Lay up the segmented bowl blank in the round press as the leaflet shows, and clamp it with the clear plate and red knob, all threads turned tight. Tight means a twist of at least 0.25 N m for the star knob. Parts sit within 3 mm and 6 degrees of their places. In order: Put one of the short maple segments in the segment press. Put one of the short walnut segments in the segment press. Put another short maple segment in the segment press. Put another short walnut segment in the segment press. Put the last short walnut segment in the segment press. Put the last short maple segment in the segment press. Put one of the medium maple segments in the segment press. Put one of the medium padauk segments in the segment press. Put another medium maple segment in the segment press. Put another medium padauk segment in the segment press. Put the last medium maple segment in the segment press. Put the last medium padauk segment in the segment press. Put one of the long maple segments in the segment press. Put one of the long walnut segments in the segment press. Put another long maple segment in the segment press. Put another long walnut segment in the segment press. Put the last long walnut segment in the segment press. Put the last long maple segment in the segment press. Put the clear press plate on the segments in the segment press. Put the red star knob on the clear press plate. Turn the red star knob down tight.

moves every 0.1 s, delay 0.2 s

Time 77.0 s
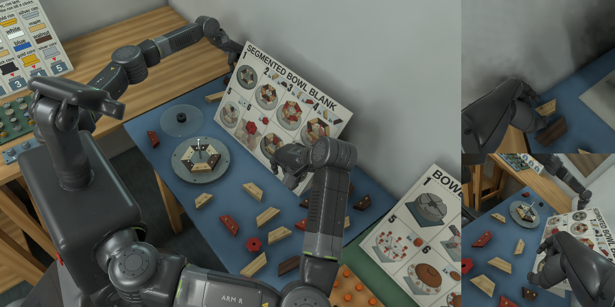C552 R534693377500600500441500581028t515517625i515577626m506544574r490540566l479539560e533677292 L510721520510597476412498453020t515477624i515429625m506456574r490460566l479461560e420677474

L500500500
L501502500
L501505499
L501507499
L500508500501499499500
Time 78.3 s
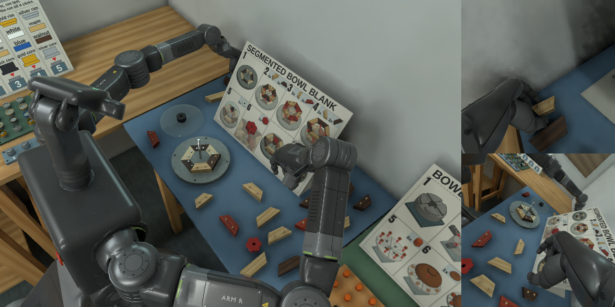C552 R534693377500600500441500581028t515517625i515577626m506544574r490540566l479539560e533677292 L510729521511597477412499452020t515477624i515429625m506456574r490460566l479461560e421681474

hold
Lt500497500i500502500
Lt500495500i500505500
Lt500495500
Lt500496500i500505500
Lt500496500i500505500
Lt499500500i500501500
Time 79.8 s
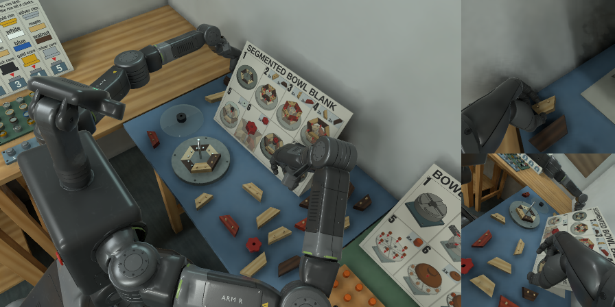C552 R534693377500600500441500581028t515517625i515577626m506544574r490540566l479539560e533677292 L510729521511597477412499452009t515470624i516435625m506456569r490460561l479461555e421681474

L498492498m500500497r500499497l500499498
L497484498
L496476497m500500497r500499498l500499498
L494470494
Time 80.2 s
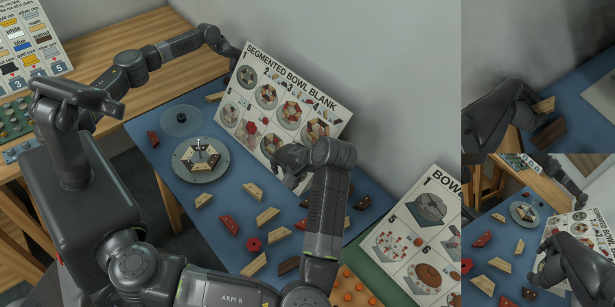C552 R534693377500600500441500581028t515517625i515577626m506544574r490540566l479539560e533677292 L510727520511597477412499452009t515470624i516435625m506456566r490459558l479460553e421680474

L485469488e474483510
L475470481m500499499r500499499l500499499
L467474475500499500500
L465478472
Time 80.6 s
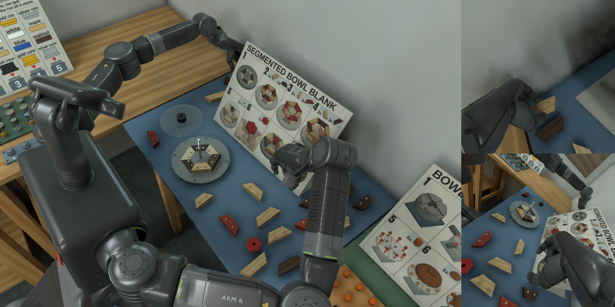C552 R535693377500600500441500581028t515517625i515577626m506544574r490540566l479539560e533677292 L506716517511597477412499452009t515470624i516435625m506456564r490459557l479459551e414675477

L465480471499499500500r499499499
L465480472499499500500e457491503
L465480472499499500500
L467480470499499500500
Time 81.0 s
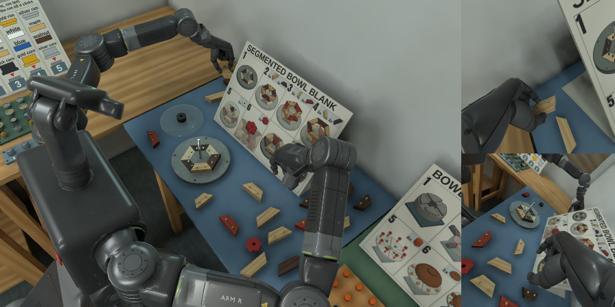C552 R534693377500600500441500581028t515517625i515577626m506544574r490540566l479539560e533676292 L492707506512597478413500450010t515470624i516435625m506455563r490458556l478458551e393671481

L473482465499499500500
L481485461500498500500
L491488457500498500500
L498490454499498500500
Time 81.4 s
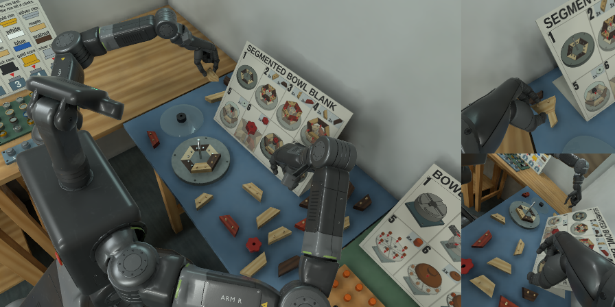C552 R534693377500600500441500581028t515517625i515577626m506544574r490540566l479539560e533677292 L480699492513597478414500449010t515470624i516435625m506455563r490457556l478458551e377668480

L504492452499498500500e506492500
L508495451500498500500
L510496451500497500500
L510496451499497500500
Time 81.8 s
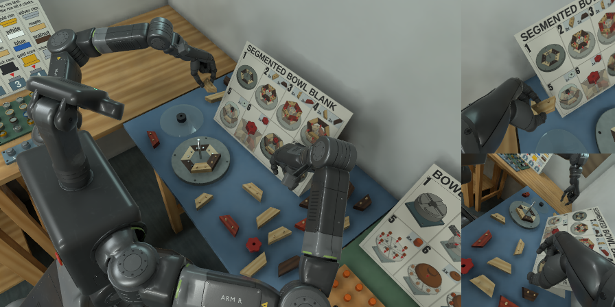C552 R534693377500600499441500581028t515517625i515577626m506544574r490540566l479539560e533677293 L480696476514596478416500446010t515470624i516435625m506455563r490457556l478458551e375666480

L509495452499498500500
L509495453500498500500e528486498
L508496455500498500500
L507499455499498500500
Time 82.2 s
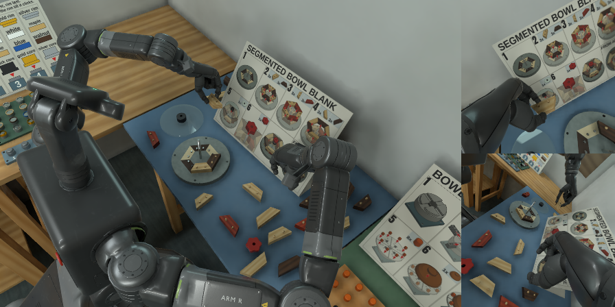C552 R534693377500600500441500581028t515517625i515577626m506544574r490540566l479539560e533677293 L484695456515596478418500443010t515470624i516435625m506455563r490457556l478458551e384663480

L504512462499498500500
L500525471500498500500
L496536482e510511501
L494539491
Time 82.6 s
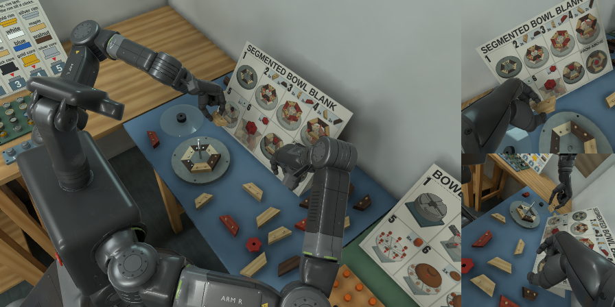C552 R534693377500600500441500581028t515517625i515577626m506544574r490540566l479539560e533677293 L488696438516596478420500440010t515470624i516435625m506455563r490457556l478458551e395659479

L492537496t504477492
L492532497
L494524496
L494518496
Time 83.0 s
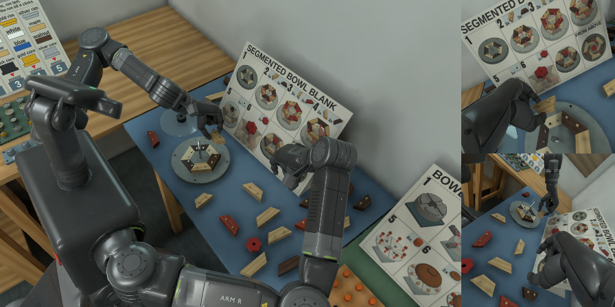C552 R534693377500600500441500581028t515517625i515577626m506544574r490540566l479539560e533676292 L486714433516596479421500439010t516470624i516435625m506455563r490457556l478458551e398665480

L495512496e500504501
L496506498
L498501499
hold
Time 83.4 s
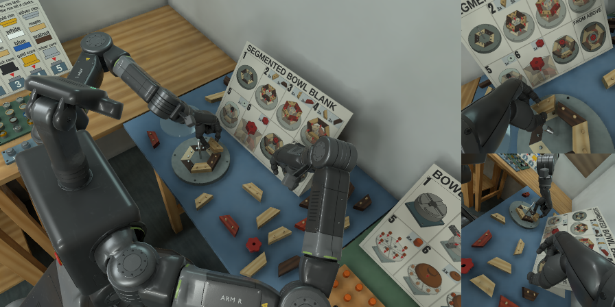C552 R534693377500600500441500581028t515517625i515577626m506544574r490540566l479539560e533676292 L484721431516596479421500439010t517470624i516435625m506455563r490457556l478458551e398669480

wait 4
L499500500
hold
hold
hold
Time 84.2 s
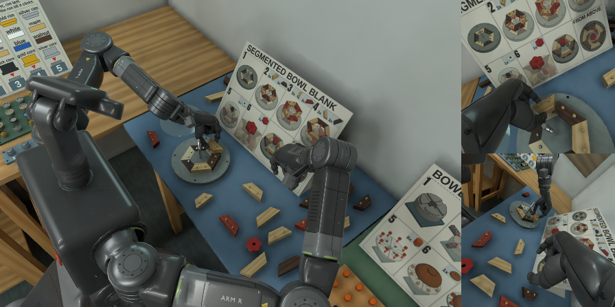C552 R534693377500600500441500581028t515517625i515577626m506544574r490540566l479539560e533676292 L484721431516596479421500439010t517470624i516435625m506455563r490457556l478458551e398669480

Lt501477492i504524491
L498499500500501499500
L497500499501502499500
L496501498501503499500
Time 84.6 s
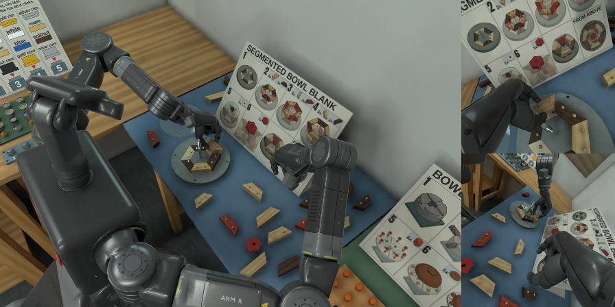C552 R534693377500600500441500581028t515517625i515577626m506544574r490540566l479539560e533676292 L484721431516596479421500439010t517470624i516435625m506455563r490457556l478458551e398669480

L497501498501503499500
L497501498500502499500
L497500498500501499500
L498500499
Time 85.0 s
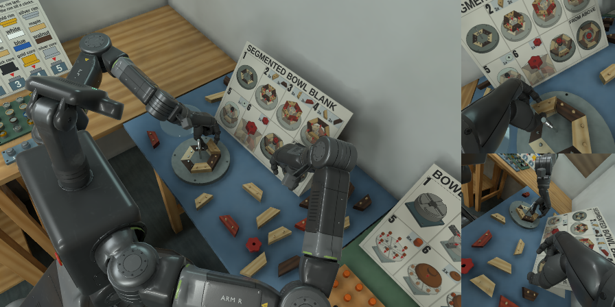C552 R534693377500600500441500581028t515517625i515577626m506544574r490540566l479539560e533676292 L483722431517596479418502442009t515470624i518435625m506455563r490457556l478458551e396670480

L499500499500501500500t504477492
hold
L499499500
hold
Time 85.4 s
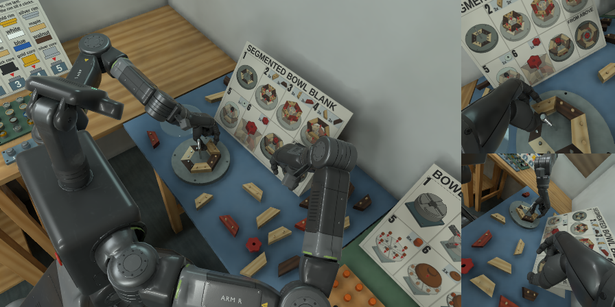C552 R534693377500600500441500581028t515517625i515577626m506544574r490540566l479539560e533676292 L482722430517596479418502443009t516470624i518435625m506455563r490457556l478458551e396671481

hold
L499499499500497501500
L499500499500494502500
L499501498
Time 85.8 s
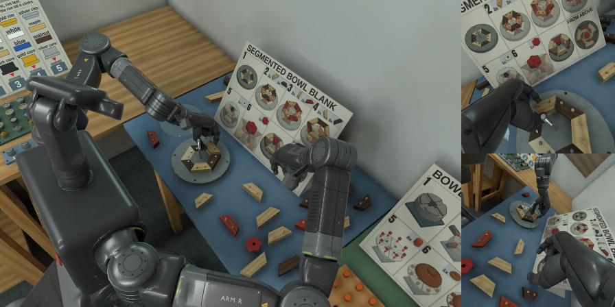C552 R534693377500600500441500581028t515517625i515577626m506544574r490540566l479539560e533676292 L482722430517596479418502443009t516470624i518436625m506455563r490457556l478458551e395671481

L499502499
L499503499t504477492
L499502500
L499503500
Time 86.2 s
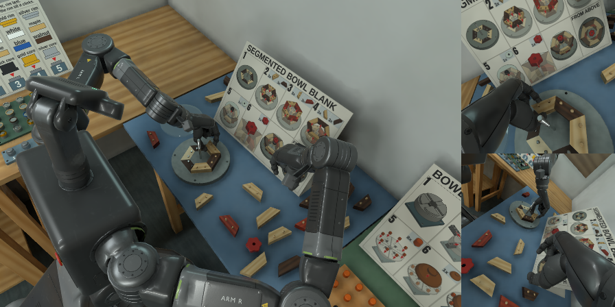C552 R534693377500600500441500581028t515517625i515577626m506544574r490540566l479539560e533676292 L482723430516597480421500439009t516470624i518436625m506455563r490457556l478458551e398671480

L499503500
L499502499
L499501499
hold
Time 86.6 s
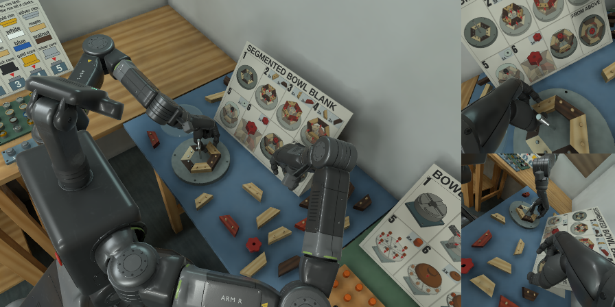C552 R534693377500600500441500581028t515517625i515577626m506544574r490540566l479539560e533676292 L482725430516597480421500439010t517470624i518436625m506455563r490457556l478458551e398672480

hold
L499499500
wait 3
Lt502486496i500515495
Lt501498499i500503499
Lt500501500i501499500
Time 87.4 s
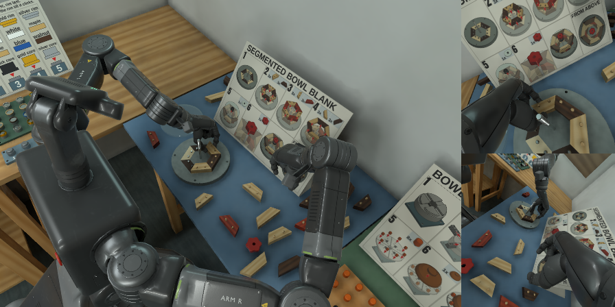C552 R534693377500600500441500581028t515517625i515577626m506544574r490540566l479539560e533676292 L482725430516597480421501439010t517470624i518436625m506455563r490457556l478458551e398672480

Lt500501500i501499500
Lt500501500i501498500
Lt500502500i500498500
Lt499506500i499494500m500501503r500501502l500501502
Lt498506500i498495500m500501507r500501504l500501503
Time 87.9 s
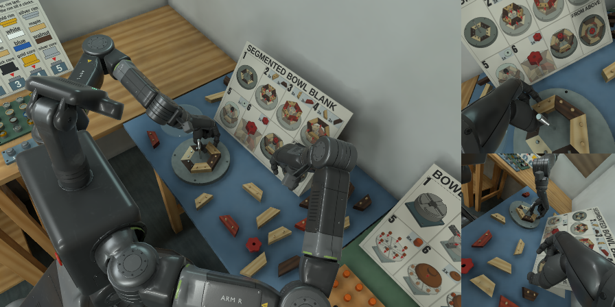C552 R534693377500600500441500581028t515517625i515577626m506544574r490540566l479539560e533676292 L482725430516597480421500439014t517473624i518433625m506455563r490457556l478458551e398672480

Lt498504500i498497500m500502507r501503505l501502506
Lm500500506r500501506l500501504
Li499500500m500500504l500500503
Lm500499503r500499503l500500502
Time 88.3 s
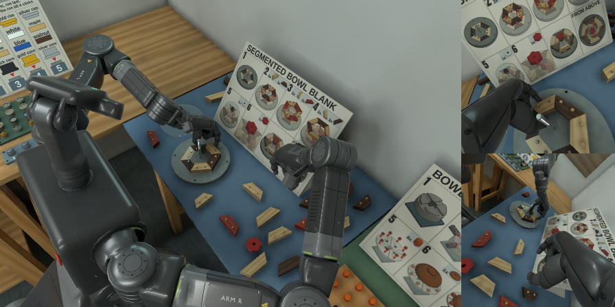C552 R534693377500600500441500581028t515517625i515577626m506544574r490540566l479539560e533676292 L482725430516597480421500439021t516478624i516428625m506457569r490459560l478460554e398672480

Lr500500502
Lr500500502
Lm500500501l501500501
L499497499r500500501
L499492499
L500486500l500501501
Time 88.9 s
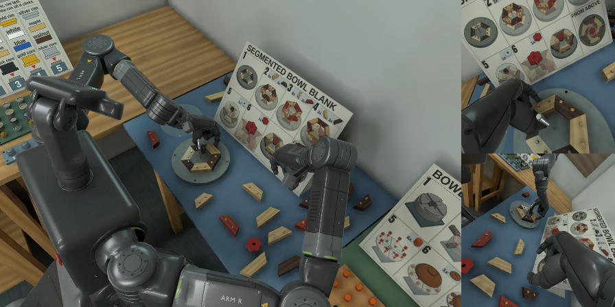C552 R534693377500600500441500581028t515517625i515577626m506544574r490540566l479539560e533676292 L482725430516597480421500439022t515479624i515428625m506456574r490460565l478460558e398672480

L501477501
L503470502
L505462504
L507458506e500479497
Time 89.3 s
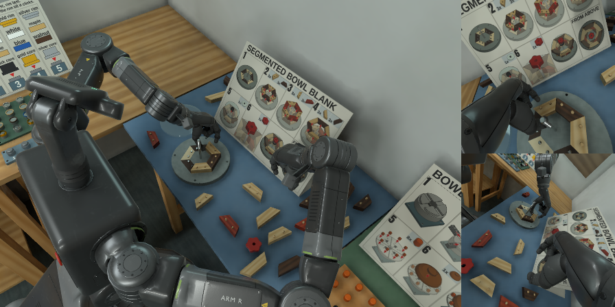C552 R534693377500600500441500581028t515517625i515577626m506544574r490540566l479539560e533676292 L482719430516597480421501439022t515479624i515428625m506456574r490460566l479461559e398669480

L507457509501502500500
L503463512501506501500
L497475517501511501500
L493487520502515501500
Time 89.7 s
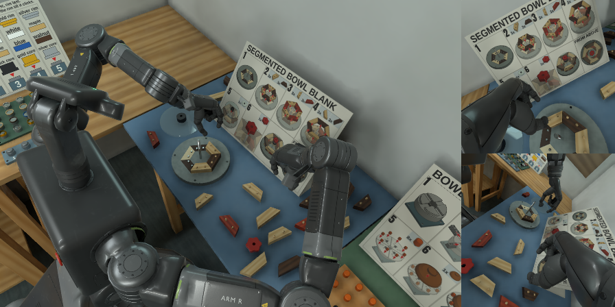C552 R534693377500600500441500581028t515517625i515577626m506544574r490540566l479539560e533677292 L485703433516597480420501440022t515479624i515428625m506456574r490460566l479461560e397661479

L491495520502516501500e476504502
L490497519502516501500
L489497518503516501500
L489498518503516501500
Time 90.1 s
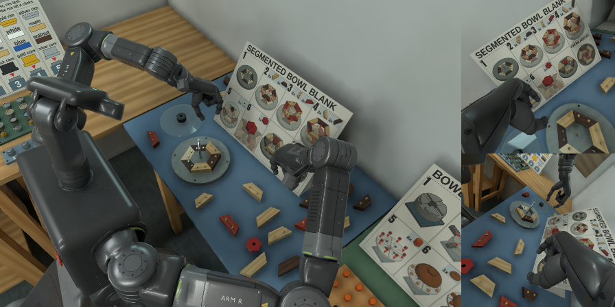C552 R534693377500600500441500581028t515517625i515577626m506544574r490540566l479539560e533676292 L483696441510597480410500456022t515479624i515428625m506456574r490460566l479461560e388661480

L490498519502516500500
L489499519502516500500
L488499519503516500500
L489498518503517500500
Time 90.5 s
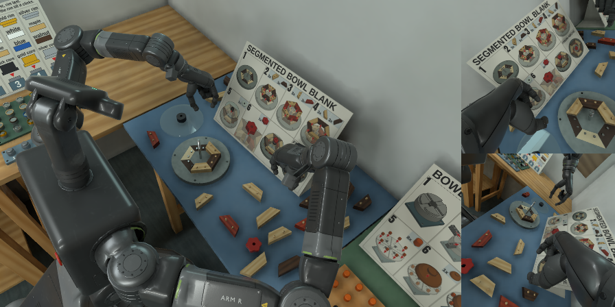C552 R534693377500600500441500581028t515517625i515577626m506544574r490540566l479539560e533676292 L479696448505598481403500475022t515479624i515428625m506456574r490460566l479461560e380664480

L489498518503517500500
L489498519503516500500
L490497520503516500500
L490498519503516500500
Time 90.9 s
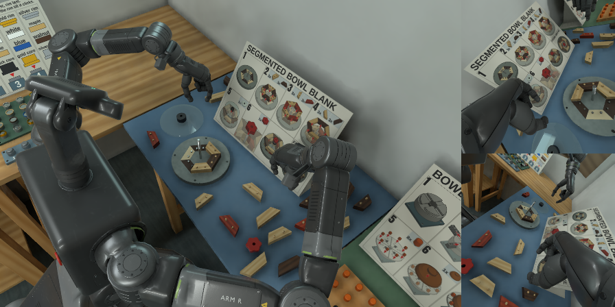C552 R534693377500600500441500581028t515517625i515577626m506544574r490540566l479539560e533676292 L474696457500599485400501502022t515479624i515428625m506456574r490460566l479461560e375667480

L490498518503516500500
L491497517503516500500e501499500
L491497517502517499500
L491496518502517499500
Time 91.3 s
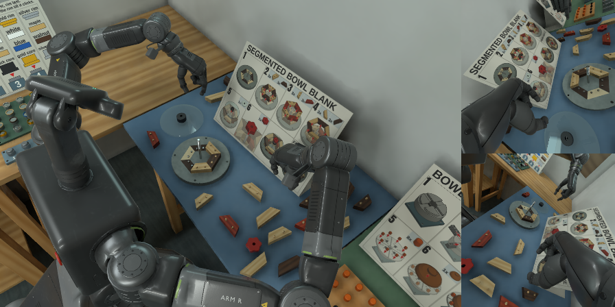C552 R534693377500600500441500581028t515517625i515577626m506544574r490540566l479539560e533676292 L470695465497599489403500525022t515479624i515428625m506456574r490460566l479461560e374669480

L489497519503516499500
L489496518503516499500
L488497517503516499500
L489497517502516499500
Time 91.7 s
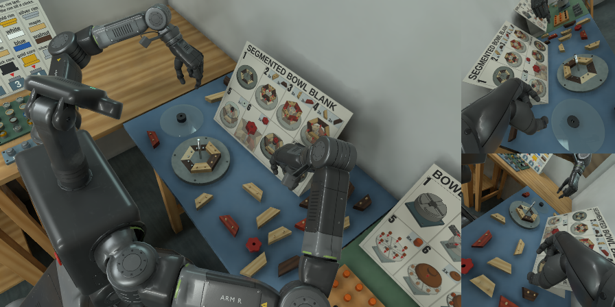C552 R534693377500600500441500581028t515517625i515577626m506544574r490540566l479539560e533676292 L466694473497600493412500547022t515479624i515428625m506456574r490460566l479461560e375669480

L490497518502516499500
L491497517502515499500
L491498515502513499500
L492498513502511499500
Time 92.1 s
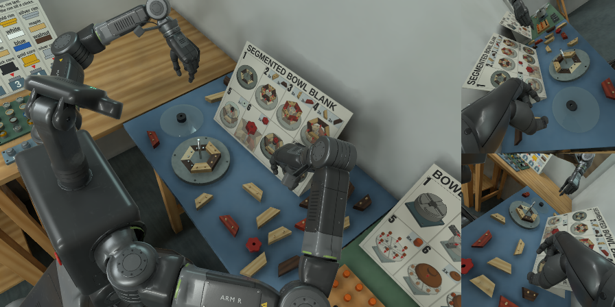C552 R534693377500600500441500581028t515517625i515577626m506544574r490540566l479539560e533676292 L461693481497600497425500566022t515479624i515428625m506456574r490460566l479461560e377669480

L494499510501509499500
L495499507501507499500
L496498504501505499500e502496500
L497498502501503500500
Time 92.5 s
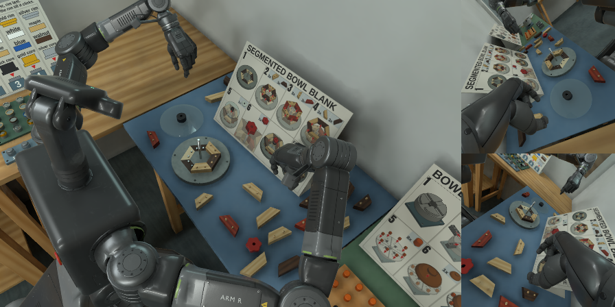C552 R534693377500600500441500581028t515517625i515577626m506544574r490540566l479539560e533676292 L458693487499600499437500578022t515479624i515428625m506456574r490460566l479461560e380669481

hold
hold
hold
hold
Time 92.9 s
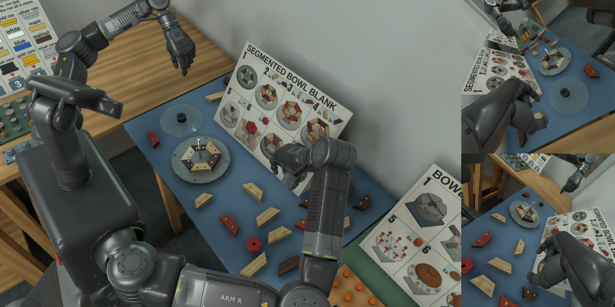C552 R534693377500600500441500581028t515517625i515577626m506544574r490540566l479539560e533676292 L457693489499600500442500581022t515479624i515428625m506456574r490460566l479461560e380668481

hold
L500498498
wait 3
R504503500501500498500t500505500i500494500
R509507500503499496500t500506500i500493500
R515513500505499494500
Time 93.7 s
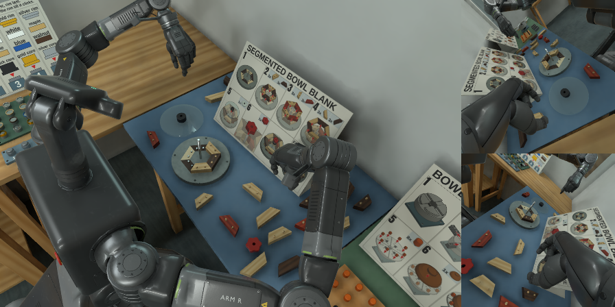C552 R534693377500600500441500581028t515517625i515577626m506544574r490540566l479539560e533676292 L457693489499600500441499581022t515479624i515428625m506456574r490460566l479461560e380668481

R520518500506499492500t500503499i500495499 L500499499
R525523501507498490500t500502500i500499500
R528526502508497489500
R529527501508498489500i500501500
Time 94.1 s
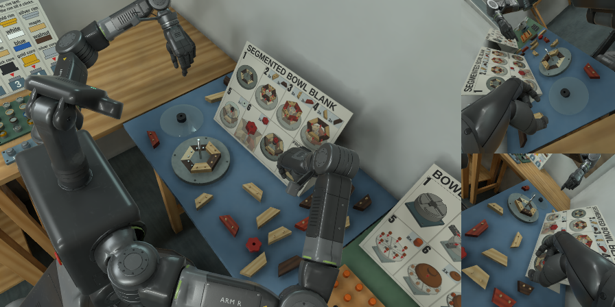C552 R539697378506600504440500580019t515522625i515570626m506544574r490540566l479539560e533679290 L457693489499600500441499581022t515479624i515428625m506456574r490460566l479461560e380668481

R527527500508498490500
R520526500506498492500
R512525500504499495500
R505522500502500497500
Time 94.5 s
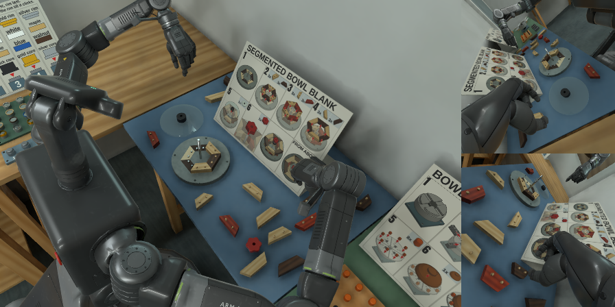C552 R553710380522596517438500578018t515524625i515570626m506544574r490540566l479539560e531685287 L458693489499600500441499581022t515479624i515428625m506456574r490460566l479461560e380668481

R501517499
R499511499
R500507499
hold
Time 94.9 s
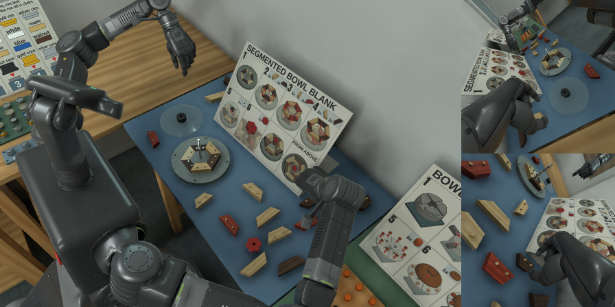C552 R557719380527594521437501578018t515524625i515570626m506544574r490540566l479539560e530689285 L458693489499600500441499581022t515479624i515428625m506456574r490460566l479461560e380668481

R499500499
hold
hold
hold
R499502500501500500500
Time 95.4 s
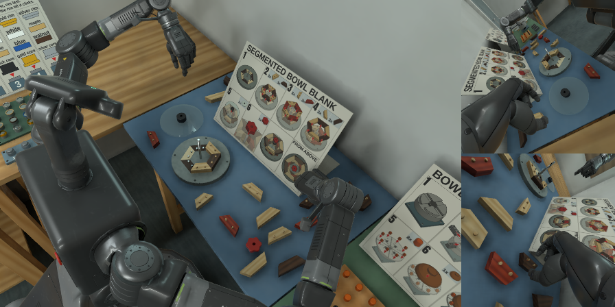C552 R557721380527594521437501578018t515524625i515570626m506544574r490540566l479539560e530690285 L458693489499600500441499581022t515479624i515428625m506456574r490460566l479461560e380668481

R499504500e500499498
R500505499
R500504499
R500505499
R500505499
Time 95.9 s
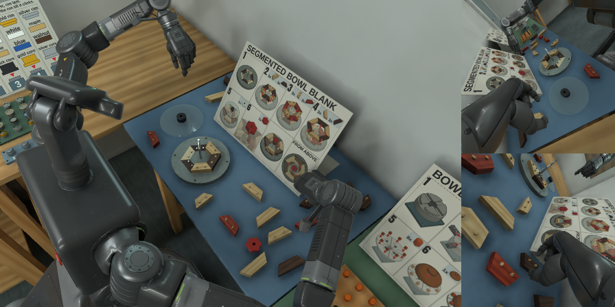C552 R557723380527594521437500578018t515524625i515570626m506544574r490540566l479539560e530690284 L458693489499600500441499581022t515479624i515428625m506456574r490460566l479461560e380669481

R500505499
R500505499
R500505499
R499505499
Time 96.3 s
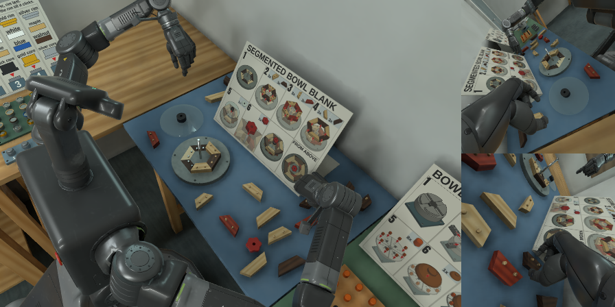C552 R557725380526594521437500578018t515524625i515570626m506544574r490540566l479539560e530691284 L458693489499600500441499581022t515479624i515428625m506456574r490460566l479461560e380668481

R499505499
R499504499
R500503499
hold
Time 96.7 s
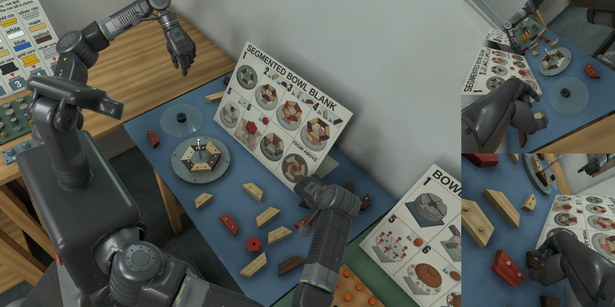C552 R557728380526594522437500578018t515524625i515570626m506544574r490540566l479539560e529692284 L458693489499600500441499581022t515479624i515428625m506456574r490460566l479461560e380668481

hold
hold
R499499499t500504500i500496500
Rt500506500i500495500
Rt500506500i500495500
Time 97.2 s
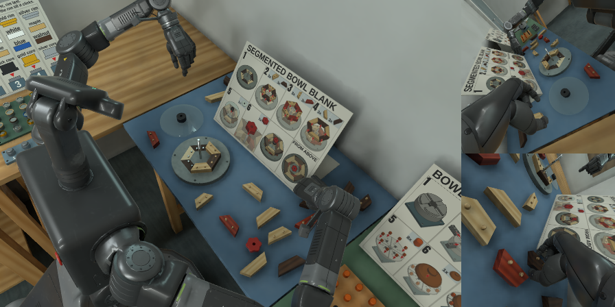C552 R557729380526594521437500578018t515524625i515570626m506544574r490540566l479539560e529692284 L458693489499600500441499581022t515479624i515428625m506456574r490460566l479461560e380668481

Rt500505500i500494500
Rt500506498i500493498
Rt501516495i502484495m500500497r500500498l500501498
Rt502525491i504476491r500500497l501500497
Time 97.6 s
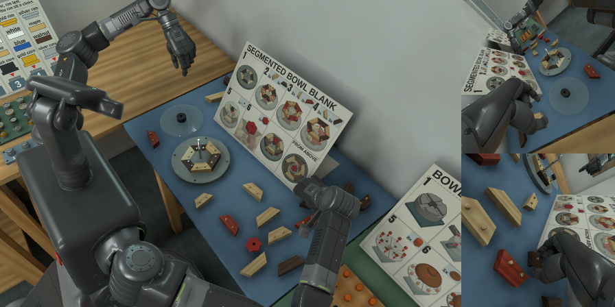C552 R557729380526594522437500578012t515528625i515566626m506544574r490540566l479539560e529692284 L458693489499600500441499581022t515479624i515428625m506456574r490460566l479461560e380668481

Rt502526490i504476490m500500497r500500497l501500497
Rt503526491i505475490m500500497r500500497l501500497
Ri505474490m500500497r500500497
Rm500500497r500500497l500500498
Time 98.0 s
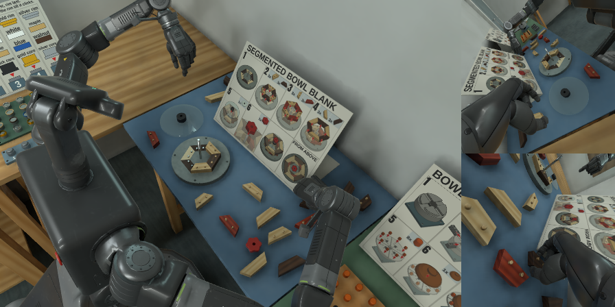C552 R557729380526594521437500578009t515530624i515564625m507544571r490540563l479539557e529692284 L458693489499600500441499581022t515479624i515428625m506456574r490460566l479461560e380668481

Rm500500497r500500497l500500498
hold
R500499499t508526490m500500497r500501497l500501498
R499493498
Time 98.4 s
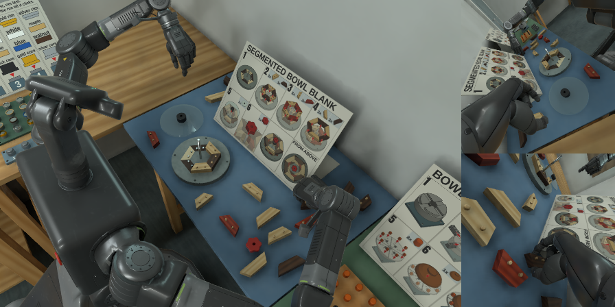C552 R557729380527594522437500578008t512530624i525563626m507544567r490540560l479539554e529692284 L457693489499600500441499581022t515479624i515428625m506456574r490460566l479461560e380668481

R499486498t510526491i495475489m500501497
R497476498t511525491i495474488r500501499l500501499
R493469499501502500500t511526490i498474489
R484465501500506500500t504527490i504477491r500501499l500501499
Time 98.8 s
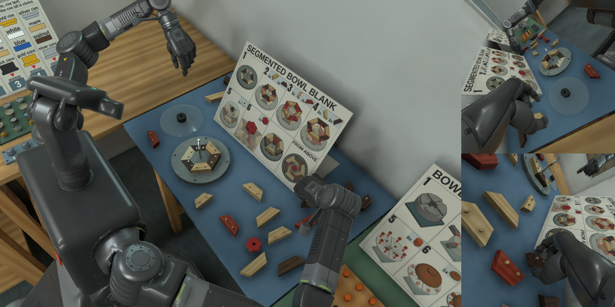C552 R557725380526594521437500578009t515529624i516564625m507545563r490541557l479540552e529691284 L458693489499600500441499581022t515479624i515428625m506456574r490460566l479461560e381668481

R475465505499510501500
R469467508499513501500t500527490i499475489r499502499e502484499
R466469510499514502500t499526490i504477491
R464474513499515502500i502475490
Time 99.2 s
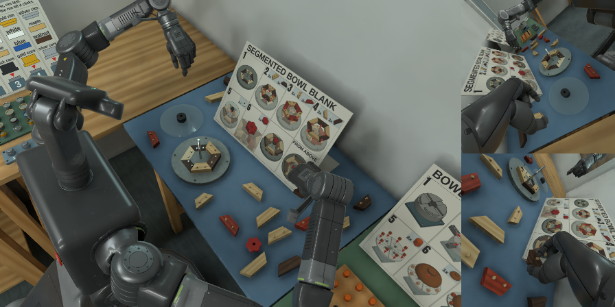C552 R549711381528594518445500584009t522530624i515564625m507545563r490542556l478541551e530686283 L458693488499600500441499581022t515479624i515428625m506456574r490460566l479461560e380668481

R463478517500514502500
R462483522501513502500
R462487525501512501500
R462491528501511501500
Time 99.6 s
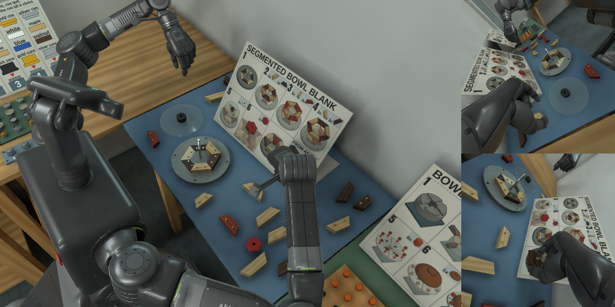C552 R534701387529595512464500593009t520530624i516564625m507545563r490543556l478541551e531681286 L458693489499600500441499581022t515479624i515428625m506456574r490460566l479461560e381669481

R462493529502510501500
R464495528503510501500e505491538
R464496528503510501500
R464496529502509501500t500525490
